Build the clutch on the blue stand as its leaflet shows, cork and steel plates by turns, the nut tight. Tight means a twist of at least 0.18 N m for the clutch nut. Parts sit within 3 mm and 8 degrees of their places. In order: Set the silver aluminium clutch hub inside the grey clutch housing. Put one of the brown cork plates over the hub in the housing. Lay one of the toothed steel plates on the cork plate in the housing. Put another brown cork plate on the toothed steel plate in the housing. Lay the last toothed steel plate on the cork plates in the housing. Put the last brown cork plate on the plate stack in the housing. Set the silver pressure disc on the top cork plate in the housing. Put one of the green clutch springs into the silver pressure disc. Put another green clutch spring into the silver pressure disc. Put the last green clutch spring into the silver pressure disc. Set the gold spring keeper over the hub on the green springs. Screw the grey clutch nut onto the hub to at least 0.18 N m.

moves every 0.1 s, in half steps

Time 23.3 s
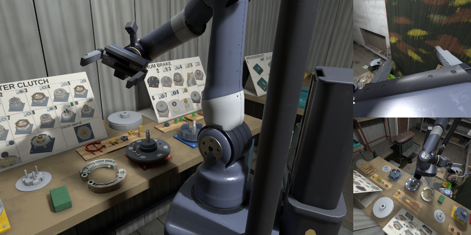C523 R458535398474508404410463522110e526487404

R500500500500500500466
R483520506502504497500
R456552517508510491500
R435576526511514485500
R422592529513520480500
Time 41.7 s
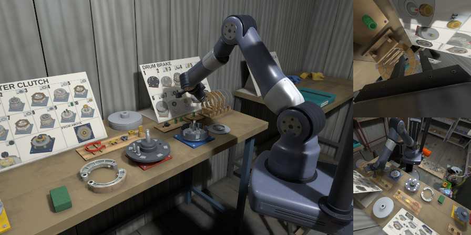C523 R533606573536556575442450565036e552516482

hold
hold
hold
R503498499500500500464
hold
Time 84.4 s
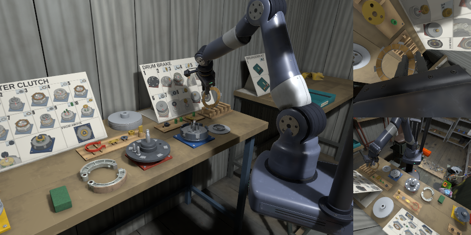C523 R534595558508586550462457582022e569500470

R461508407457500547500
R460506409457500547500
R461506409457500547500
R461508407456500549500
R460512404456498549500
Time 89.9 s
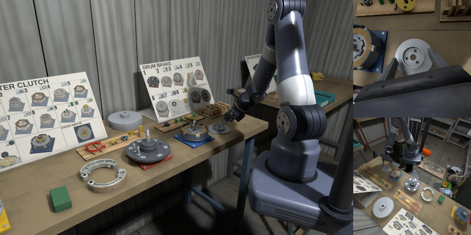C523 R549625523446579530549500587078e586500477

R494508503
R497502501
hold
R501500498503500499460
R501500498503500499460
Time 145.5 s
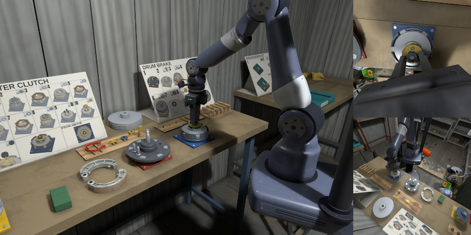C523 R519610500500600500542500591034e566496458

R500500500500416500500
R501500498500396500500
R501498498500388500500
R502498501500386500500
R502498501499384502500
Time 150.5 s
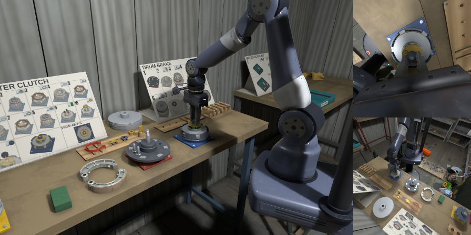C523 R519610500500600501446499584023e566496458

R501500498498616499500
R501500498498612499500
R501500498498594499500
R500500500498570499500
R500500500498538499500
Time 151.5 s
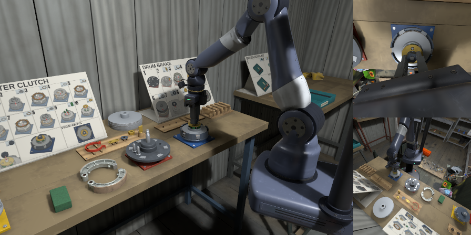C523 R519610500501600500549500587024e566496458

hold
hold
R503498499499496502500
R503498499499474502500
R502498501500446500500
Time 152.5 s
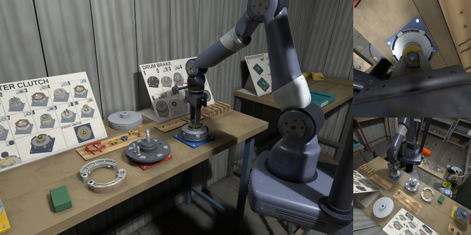C523 R519610500500600500451500587034e566496458

R502500501500386500500
R500500500500386500500
R501500498499386502500
R500498500499386502500
R502498501499384502500
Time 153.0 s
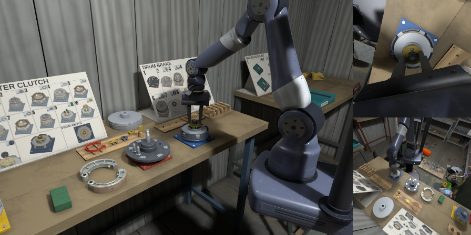C523 R519610500500600500400500499034e566496458

R502500501500382500500
R503500499502386501500
R501500498499384502500
R500498500499384502500
R500500500500384500500
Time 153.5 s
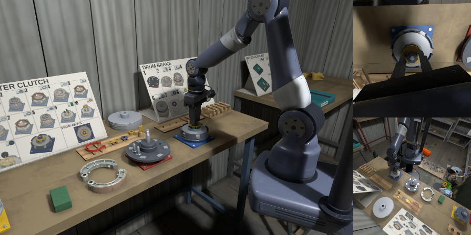C523 R519610500500600500455500411034e566496458

R501498498500386500500
R501500498500384500500
R502500501499382502500
R502500501499384502500
R502498501501384503500
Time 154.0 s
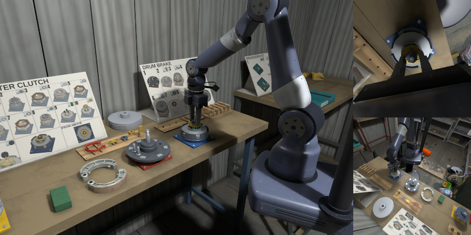C523 R519610500500600500557500418034e566496458

R500498500502384501500
R501498498500388500500
R501500498500406500500
R502500501499430502466
R502500501500460500500
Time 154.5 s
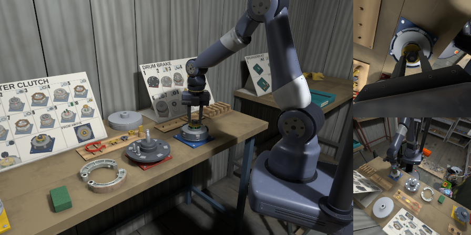C523 R519610500500600500600500495034e566496458

hold
hold
R503498499500506500500
R503498499500528500500
R503498499500554500500
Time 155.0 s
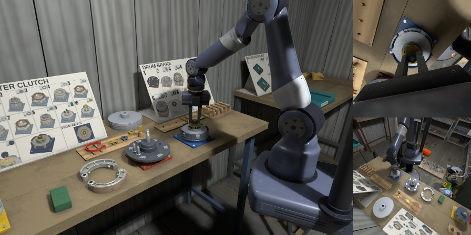C523 R519610500500600500600500493023e566496458

R501500498500582500500
R501500498500604500500
R501500498500616500500
R503500499501616498500
R503500499501616498500
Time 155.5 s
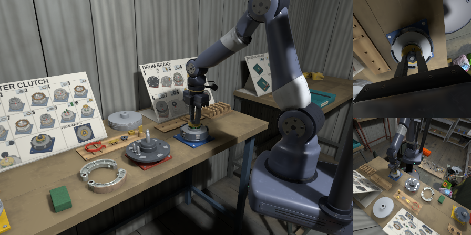C523 R519610500499600500554500416023e566496458

R503500499499616497500
R503500499499616497500
R503500499499616497500
R503500499499616497500
R503500499499616497500
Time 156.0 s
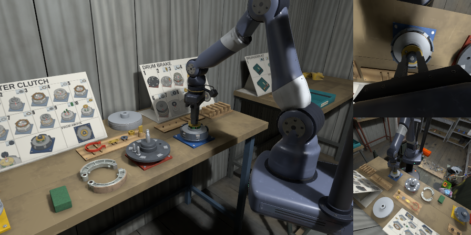C523 R519610500499600501451500413023e566496458

R503500499498616499500
R503500499498614499500
R503500499498614499500
R503500499498618499500
R503500499498618499500
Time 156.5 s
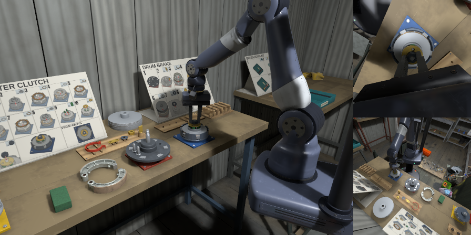C523 R518610500500600501400500502023e566496458

R503500499498616499500
R503500499498614499500
R503500499498616499500
R503500499498616499500
R503500499498618499500
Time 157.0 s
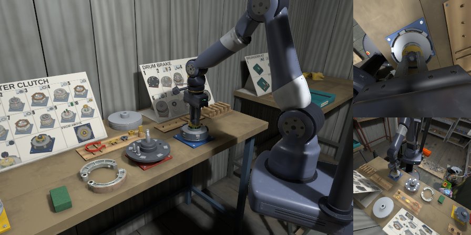C523 R518611500500600501455499589023e566496458

R503500499498616499500
R503500499498610499500
R503500499498594499500
R503500499498572499500
R503498499498540499500
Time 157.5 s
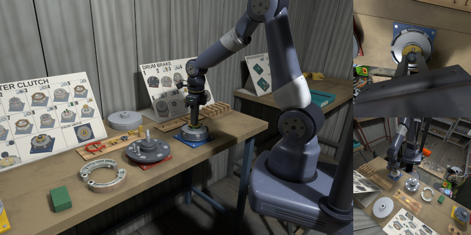C523 R518611500500600501544499590023e566496458

hold
hold
hold
R503498499498500499511
hold
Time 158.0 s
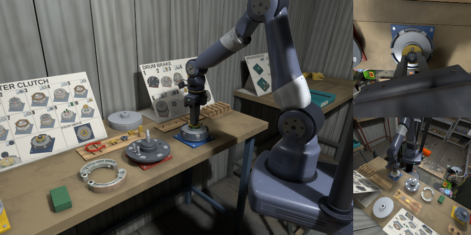C523 R519611500500600500549500587030e566496458

hold
R500500500
R500500500499484502500
R500500500499460502500
R502498501500432500500
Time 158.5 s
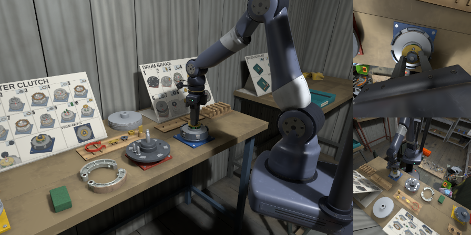C523 R519611500500600500531500595034e566496458

R500498500500404500500
R501500498500388500500
R503500499499386502500
R502500501499384502500
R500498500499386502500
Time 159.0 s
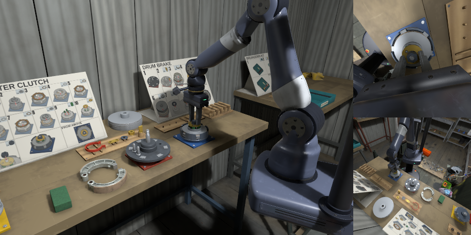C523 R519611500500600500434500575034e566496458

R500498500500384500500
R502498501502384501500
R503500499499384502500
R501500498499386502500
R500500500499382502500
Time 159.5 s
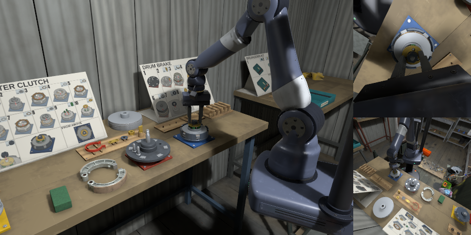C523 R519611500500600500403500478034e566496458

R500498500500382500500
R502500501500384500500
R503500499500384500500
R503500499499384502500
R500498500499384502500
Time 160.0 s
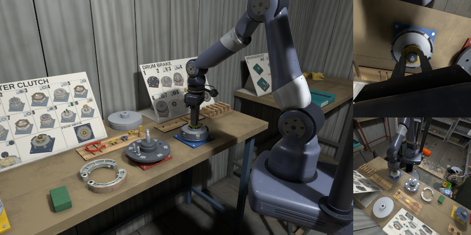C523 R519611500500600500474500403034e566496458

R500498500500384500500
R500500500502382501500
R500500500501386503500
R503498499499384502500
R503498499500384500500
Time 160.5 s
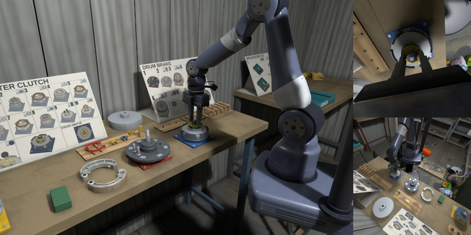C523 R519610500500600500573500432034e566496458

R500500500500384500500
R500500500500396500500
R502500501500416500500
R503498499501446503466
R501498498499476502500
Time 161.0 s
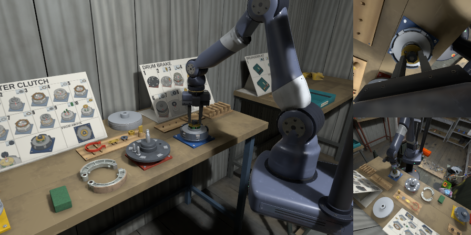C523 R519610500499600500600501500028e566496458

R500498500500494500500
R502500501
hold
hold
R502500501500514500500
R502500501500540500500
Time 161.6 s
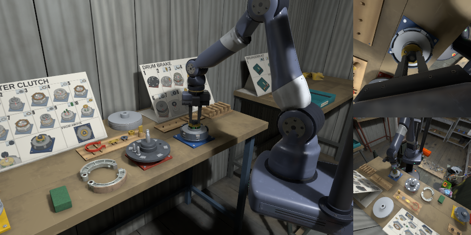C523 R518610500500600499600500494023e566496458

R502500501501570498500
R502500501501598498500
R502500501501614498500
R502500501501616498500
R502500501499616497500
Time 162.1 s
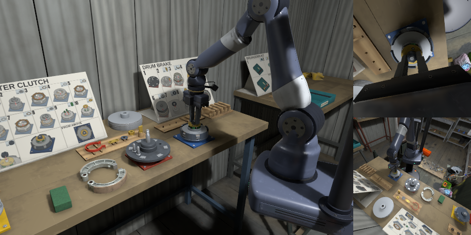C523 R518610500499600500553501415023e566496458

R503500499499618497500
R503500499499618497500
R503500499499618497500
R503500499499618497500
R503500499499616497500
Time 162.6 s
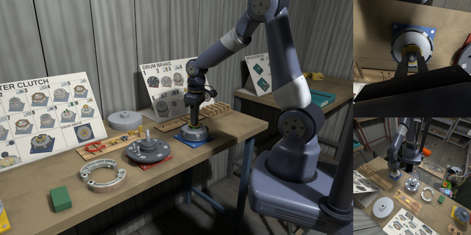C523 R518611500499600501448500415023e566496458

R503500499498618499500
R503500499498618499500
R503500499498618499500
R503500499498618499500
R503500499498618499500
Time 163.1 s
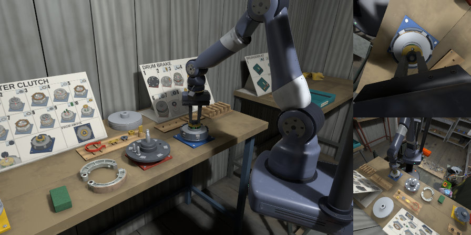C523 R519611500500600501400500507023e566496458

R503500499498618499500
R501500498498618499500
R501500498498618499500
R501500498498618499500
R501500498498620499500
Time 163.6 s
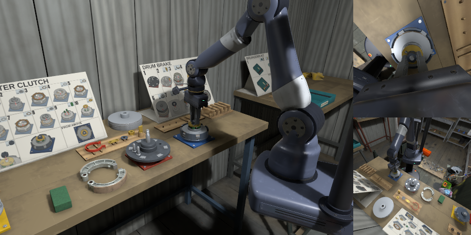C523 R519611500500600501461499592023e566496458

R501500498498606499500
R501500498498584499500
R501500498498558499500
R501500498498528499500
hold
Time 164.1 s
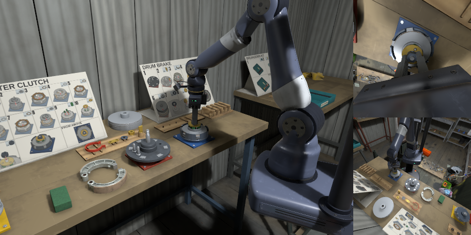C523 R519611500500600501514499599023e566496458

hold
R500500500498520499500
R500500500498536499500
R500500500500544500500
R500500500499542502500
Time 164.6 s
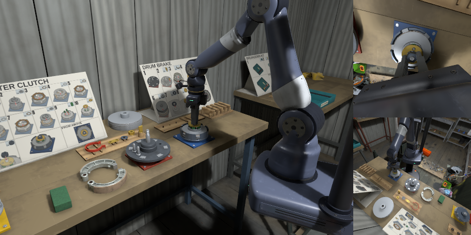C523 R519611500501600500534500594023e566496458

R500500500499526502500
hold
hold
R500500500500502500513
hold
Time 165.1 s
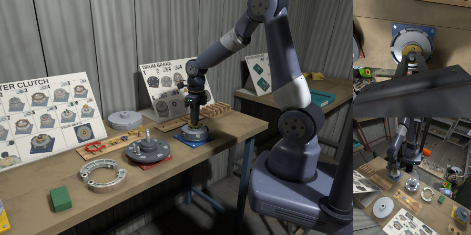C523 R519611500501600500544500590028e566496458

hold
hold
R503496499
R503478499
R504458497
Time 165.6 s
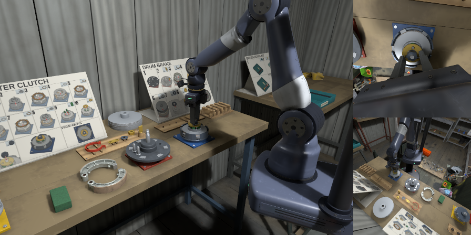C523 R519609500500600500544500590036e567495457

R512444486
R526438471
R539436455
R546440450
R542452455
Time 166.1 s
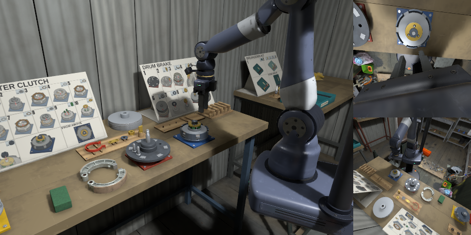C523 R527592490500600500544500590036e580489445

R531464465
R517482482498500499500
hold
hold
R500500500
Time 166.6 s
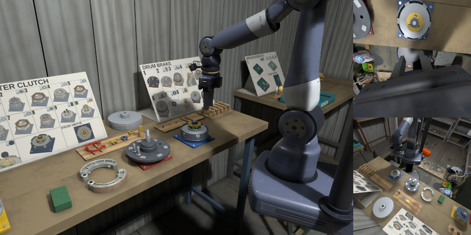C523 R530588487500600500544500590036e586488440

hold
hold
hold
hold
hold
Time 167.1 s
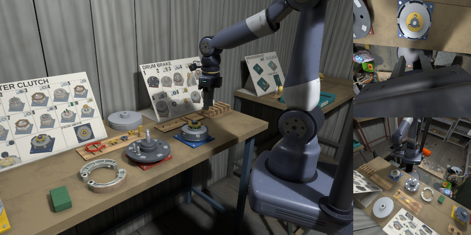C523 R530588487500600500544500590036e586488440

hold
hold
hold
hold
hold
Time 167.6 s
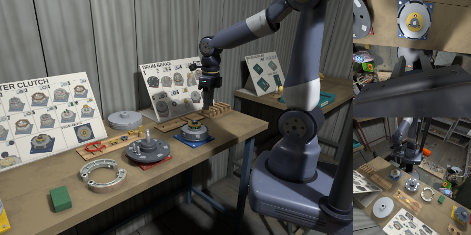C523 R530588487500600500544500590036e586488440

done
